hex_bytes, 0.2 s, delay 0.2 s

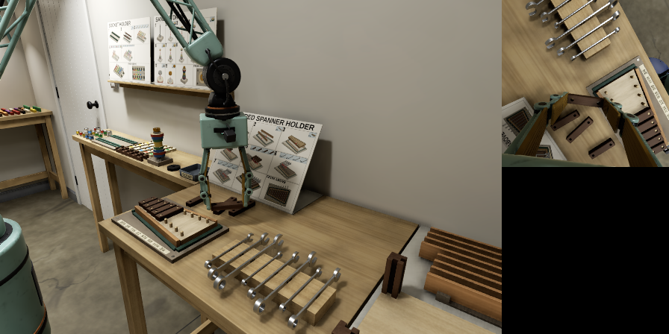R -71 389 800, 1 100 0, -99 1 -16, 89. Base. Camera 481, 0 34 94, 100 1 0

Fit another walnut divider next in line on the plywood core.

79196D8007FB80663E8C9800800800
